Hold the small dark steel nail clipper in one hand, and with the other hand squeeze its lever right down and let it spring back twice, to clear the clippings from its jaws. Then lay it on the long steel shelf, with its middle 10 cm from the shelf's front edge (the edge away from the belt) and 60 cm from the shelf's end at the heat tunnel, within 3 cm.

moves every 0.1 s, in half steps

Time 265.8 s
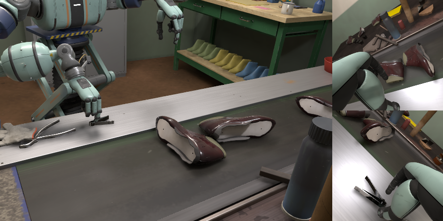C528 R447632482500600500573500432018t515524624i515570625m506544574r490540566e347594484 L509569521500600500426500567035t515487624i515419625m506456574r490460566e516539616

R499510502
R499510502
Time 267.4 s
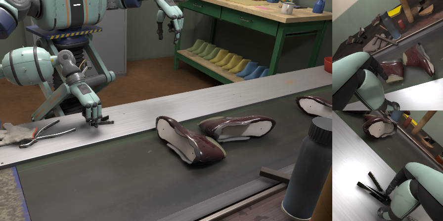C528 R447637482500600500573500432019t515523624i515571625m506544574r490540566e346596485 L509569521500600500426500567035t515487624i515419625m506456575r490460566e516539616

R501496498501504498500t500506500i500495500
Ri500495500
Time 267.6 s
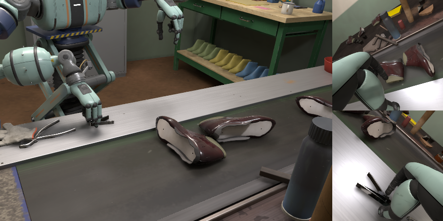C528 R448637482500600500572500431014t515527624i515568626m506544574r490540566e346596485 L509569521500600500426500567035t515487624i515419625m506456574r490460566e516539616

R497498501t500505500i500494500
Rt500504500i500494500
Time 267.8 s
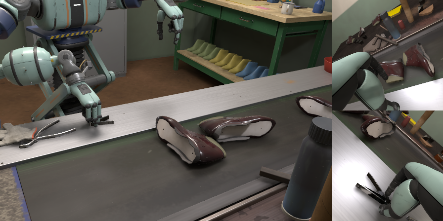C528 R448637482500600500572500431009t515530624i515565626m506544574r490540566e346596485 L509569521500600500426500567035t515487624i515419625m506456575r490460566e516539616

Rt500504500i500494500
Rt500504500i501494500
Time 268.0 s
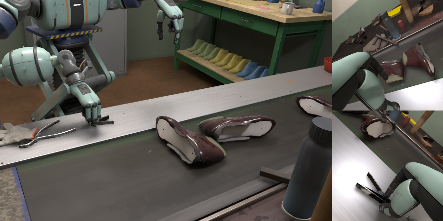C528 R448637482500600500572500431005t515532624i515561626m506544574r490540566e346596485 L509569521500600500426500567035t515487624i515419625m506456574r490460566e516539616

Rt500504500i501494500
Rt499505500i500497500
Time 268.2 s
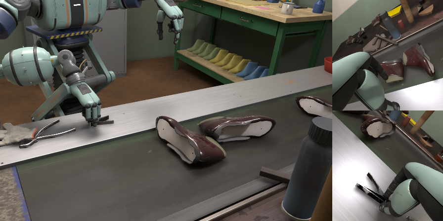C528 R448637482500600500572500431003t515533625i516559626m506544574r490540566e346596485 L509569521500600500426500567035t515487624i515419625m506456574r490460566e516539616

Rt501510497i502489496m500500499r500500499
Rt502521491i504478490m500500497r500500497
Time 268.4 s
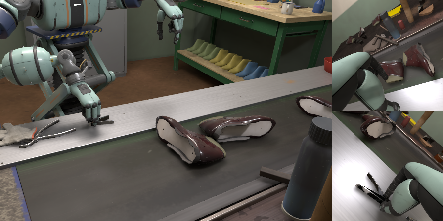C528 R448637482500600500572500431002t515534625i516558626m506544574r490540566e346596485 L509569521500600500426500567035t515487624i515419625m506456574r490460566e516539616

Rt504530486i506469484
Ri504471485m500500497r500500497
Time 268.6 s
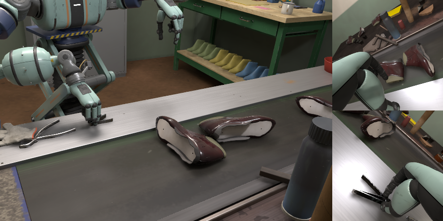C528 R448637482500600500572500431000t513535624i518557625m506544572r490540564e346596485 L509569521500600500426500567035t515487624i515419625m506456574r490460566e516539616

Rt505529487i503471485m500500497r500500497
Rt507529487m500500497
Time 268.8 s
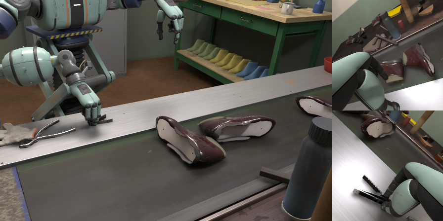C528 R448637482500600500572500431000t513535624i516557625m506544570r490540562e346596485 L509569521500600500426500567035t515487624i515419625m506456575r490460566e516539616

R499492502501500498500m500500497r500500497 L493506500498500503500
R499480502506500494500 L483520493494502508500
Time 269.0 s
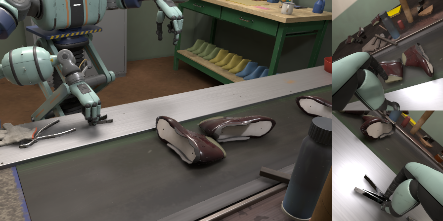C528 R448636482501600501572500431001t514535624i516557625m506544568r490540560e346596485 L508570521498600498426500568035t515487624i515419625m506456574r490460566e516540616

R504466505511500491500t507530486m500500497r500501497 L471538486490504515500
R511456509514500486500 L463554480486506522500
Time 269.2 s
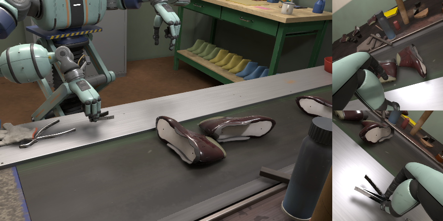C528 R449632483505600506572500431001t514535624i516557625m506544567r490541559e345595484 L504575518492600494428498569035t515487624i515419625m506456574r490460566e517543616

R519454515518500483500 L457566474483508525500
R529458522520500480500m500500497r500501498 L452574471481508528500
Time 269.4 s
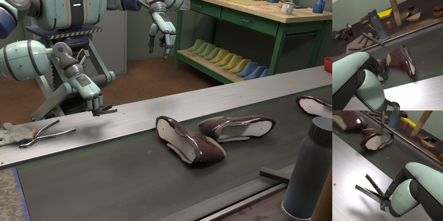C528 R452627484512598513572500431001t515535624i516557625m506544566r490541558e345594484 L499583515482598488430495571035t515487624i515419625m506456575r490460566e518550616

R537464527522500478500 L449576471480508530500e503576499
R541470529520500480500e531516504 L451576472480506530500e498576499
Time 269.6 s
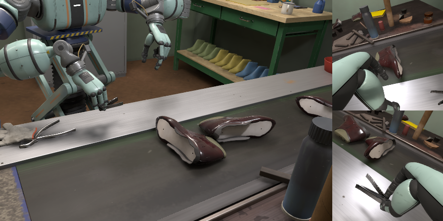C528 R456624488520596521572500431001t515535624i516557625m506544564r490542556e346595484 L494592511471594482433493574035t515487624i515419625m506456575r490460566e518557616

R542474530520500480500m500501499r500501499e533516505 L453574473481506528500e495578497
R540478527518500481500 L454566475481508526500e491574496
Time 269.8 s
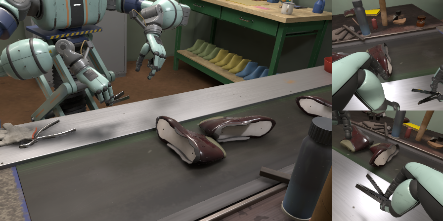C528 R461621491527592528572500431001t515535624i516557625m506545563r490542556e349596485 L489599508461589477436492576035t515487624i515419625m506456575r490460566e518565617

R532490524515500484500 L460562481484506521500e489568498
R524490518512500489500 L471544486487504516500
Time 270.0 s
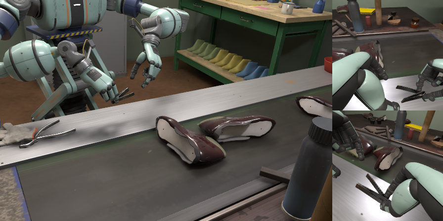C528 R465620493532589533572500431001t515535624i516557625m506545563r490543556e350598485 L485605505454584473438491578035t515487624i515419625m506456575r490460566e517572617

R514494514507500493500 L481528492492502512500
R507496507503500495500 L491510499
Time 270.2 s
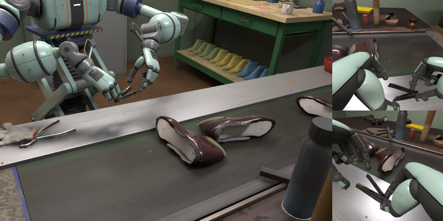C528 R467619495533588535572500431001t515535624i516557625m506545563r490543556e352599486 L483608504450582471439491578035t515487624i515419625m506456575r490460566e516576617

L496502502
hold
R496498502
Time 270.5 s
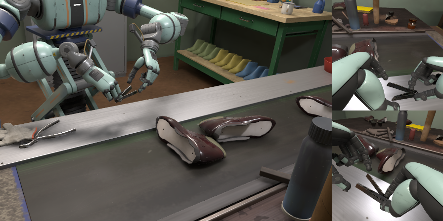C528 R467619494534587535572500431001t515535624i516557625m506545563r490543556e352600486 L483608504451582471439491578035t515487624i515419625m506456575r490460566e516576618

L497500501
L493502496501500498500
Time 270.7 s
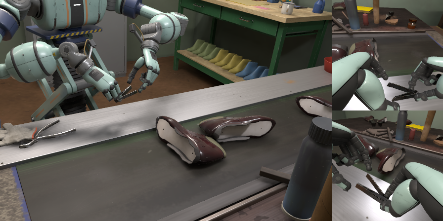C528 R467619495534587535572500431001t515535624i516557625m506545563r490543556e351600486 L483608504451582471439491578035t515487624i515419625m506456575r490460566e516576617

L490506493503500499500
R497498501 L487510494504500498500
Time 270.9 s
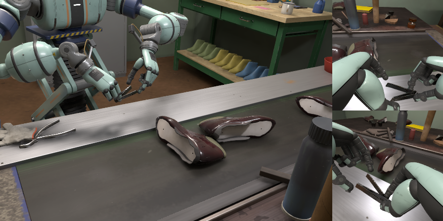C528 R467619495534587535572500431001t515535624i516557625m506545563r490543556e351600486 L482609503451582472439490578035t515487624i515419625m506456575r490460566e516576616

L487512494504500498500
L491510496503498499500
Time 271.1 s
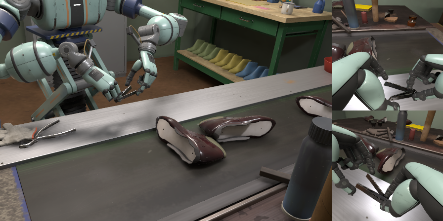C528 R467619495534587535572500431001t515535624i516557625m506545563r490543556e351600486 L481611502452583473439489578035t515487624i515419625m506456575r490460566e515577614

L493506500
hold
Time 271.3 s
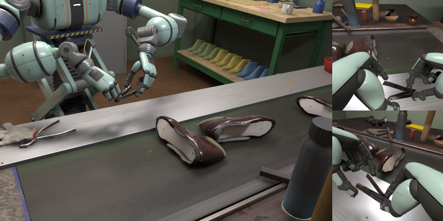C528 R467619494534587535572500431001t515535624i516557625m506545563r490543556e351600486 L481611502452583473438489577035t515487624i515419625m506456575r490460566e515577614

hold
hold
L494500501t500496500i500503500
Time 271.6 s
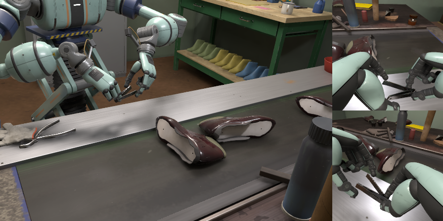C528 R467619494534587535572500431001t515535624i516557625m506545563r490543556e351600486 L481612502452583473438489578035t515487624i515419625m506456575r490460566e515577614

Lt500494500i500505500
L494500501i500505500
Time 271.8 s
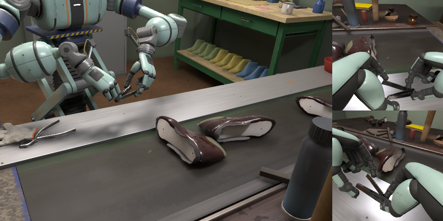C528 R467619494534587535572500431001t515535624i516557625m506545563r490543556e351600486 L480612502452583473438489578030t515485624i515421625m506456575r490460566e514577614

L496498502501500498500t500496500i500505500
Lt499496500i500505500
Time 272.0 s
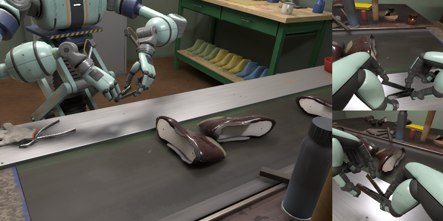C528 R467619494534587535572500431001t515535624i516557625m506545563r490543556e351600486 L480612502452583473438489577026t515482624i515424625m506456575r490460566e514577613

Li500505500
Lt500496500i500505500
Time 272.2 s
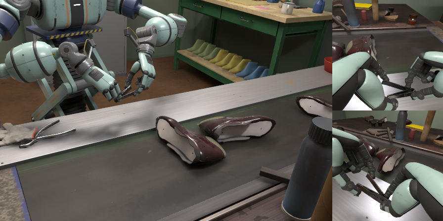C528 R467619494534587535572500431001t515535624i516557625m506545563r490543556e351600486 L480612502452584474438489577023t515480624i515427625m506456574r490460566e514577613

Lt500496500i500505500
Lt500496500i500505500
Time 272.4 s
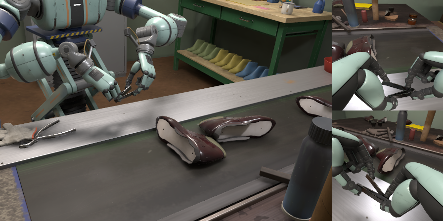C528 R467619495534587535572500431001t515535624i516557625m506545563r490543556e351600486 L480612502452584474438489577019t515478624i515430625m506456574r490460566e514577613

Lt500496500i500501500
L496498502500498500500t500499500i500501500
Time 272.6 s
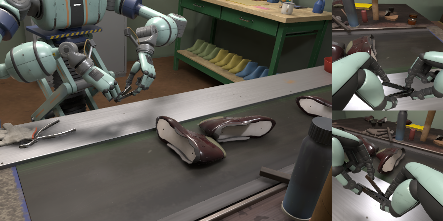C528 R467619495534587535572500431001t515535624i516557625m506545563r490543556e351600486 L480612502452584473438489577017t515476625i515431626m506456574r490460566e514577613

L494498506498496499500t501489497i502512497m500500498r500500499
L493498507498494499500t502478493i503524492m500500497r500500497
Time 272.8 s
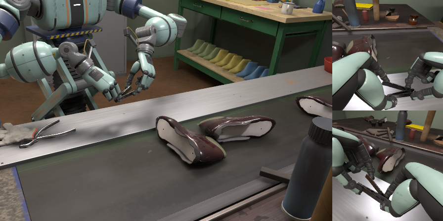C528 R467619494534587535572500431001t515535624i516557625m506545563r490543556e351600486 L480612502453584472437489577015t515474624i515432625m506456574r490460566e514577613

L494498508499494497500t503471489i505530488m500500497
L496498507498494496500t502477491i504523490m500500497r500500497
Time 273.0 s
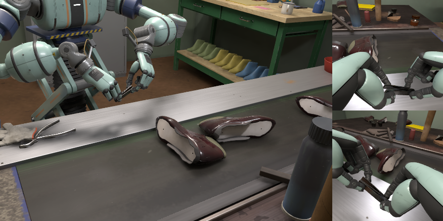C528 R467619495534587535572500431000t516536624i516557625m506545563r490543556e351600486 L479612503454584471435490575000t516465622i516442623m507456572r490460564e514578614

Rt504525489i505474488 L496498507497494498500t502480492i504520491m500500497r500500497
Rt505528487i506471485 L494498508498494499500m500500497
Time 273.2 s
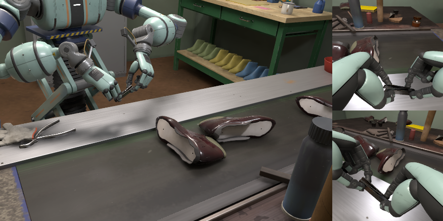C528 R467619495534587535572500431000t516536624i516557625m506545563r490543556e351600486 L479612503456584469433492574000t517464621i519442623m507456570r490460562e514578614

L493496507499494497500i502522491m500500497r500500497
L493496507498492496500t501479492m500500497r500500497
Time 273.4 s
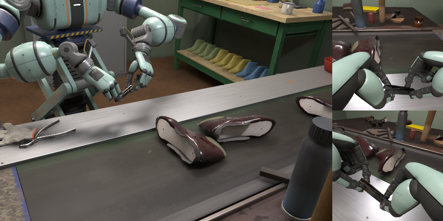C528 R467619495534587535572500431000t516536624i516557625m506545563r490543556e351600486 L479612504457584468431492572000t516464622i516442623m507456568r490460561e514578614

L494496508498492496500t502478492i505524490m500500497
L496498507t502477491i505524489m500500497r500499498
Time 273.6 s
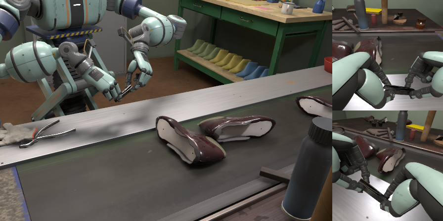C528 R467619495534587535572500431000t516536624i516557625m506545563r490543556e351600486 L478611504459584465429494570000t516463622i516442624m507456566r490460559e514579614

hold
Li505525488m500499498r500499498
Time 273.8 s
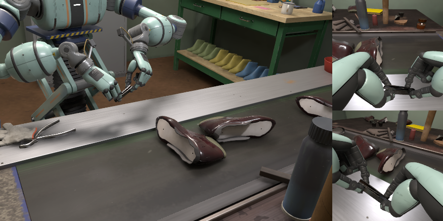C528 R467619495534587535572500431000t515536624i516557625m506545563r490543556e351600486 L478612504460585465428494570000t516463622i516442624m507456564r490459557e514579614

hold
Lt501483493i503519491r500499499
L499498502500504500500t500494498i501507498m500501500r500500501
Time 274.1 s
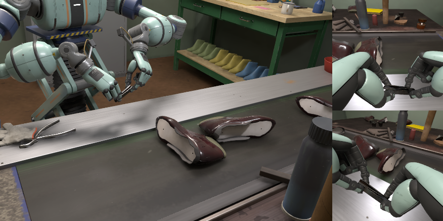C528 R467619495534587535572500431000t515536624i516557625m506545563r490543556e351600486 L478612504459585465429494570000t516464622i516442624m507455564r490458556e514579614

L501498498501506503500t500501500i500499500m500501501
L504498498502506504500
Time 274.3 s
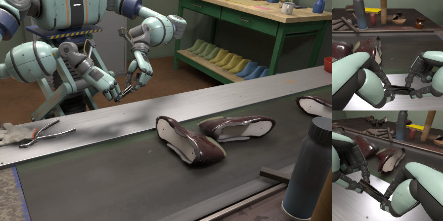C528 R467619495534587535572500431000t515536624i516557625m506545563r490543556e351600486 L479612504458584467430493571004t516466623i515439625m507456564r490458557e514579614

L502498497502508504500
L502498497503508502500t500499499i500502499
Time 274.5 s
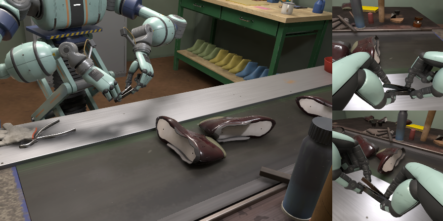C528 R467619494534587535572500431000t516536624i516557625m506545563r490543556e351600486 L479612503456584469433492573007t516468623i515436625m507456564r490459557e514578614

L502498497502508501500t500500499i500501499
Rt505522491i504478490m500500499r500501500 L502498497501508503500t500505500i500497499m500500502r500501503e498494492
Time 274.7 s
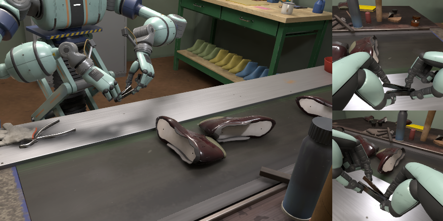C528 R467619494534587535572500431001t516536624i516557625m506545563r490543556e351600486 L480612503454584471435491575009t516470623i515435625m507456564r490459558e514578614

Rt504515495i503484494 L502500497502508504500t500510500i501491499m500500504r500501505
L503500495503508502500t500515501i501487500r500501506
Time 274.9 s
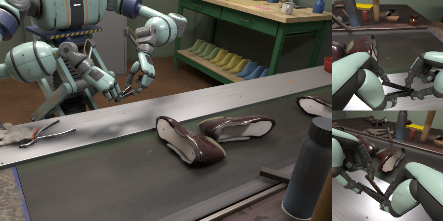C528 R467619494534587535572500431002t516535624i517558626m506545562r490544556e351600486 L480612502452584473437489577019t516476623i515429625m507456567r490460561e515577614

Rt503517494 L502498497503506502500t500515500i501487500m499500506r500500505
Ri502482493 L501498498501504503500t500508500i500492500m499500506
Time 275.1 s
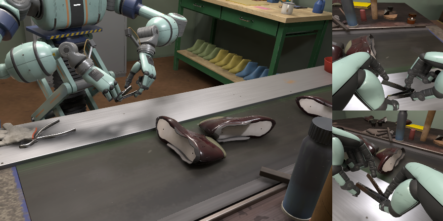C528 R467619494534587535572500431002t517535624i517558626m506545562r490544556e351600486 L481612502451583475439488578032t515486624i516420625m506456570r490460564e515576613

Lt499501500i499500500r500500502
Rt503519493i502481492 L499500502500502500500t499497501i499503501
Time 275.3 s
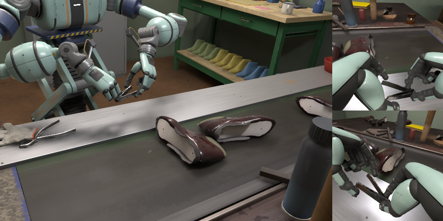C528 R467619494534587535572500431002t517535624i517558626m506545562r490544556e351600486 L481612501450583475440488579033t515486624i515420625m506456573r490460565e514576613

Lt500497501
Li500502500
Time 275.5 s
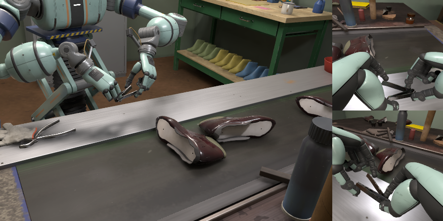C528 R467619494534587535572500431002t517535624i518558626m506545562r490544556e351600486 L481612501450583475440488579030t515484625i515422626m506456574r490460566e514576613

Lt500499500m500500501
Li500501500
hold
Lt500499500i500501500
L497498505502498501500t500495500i500505500
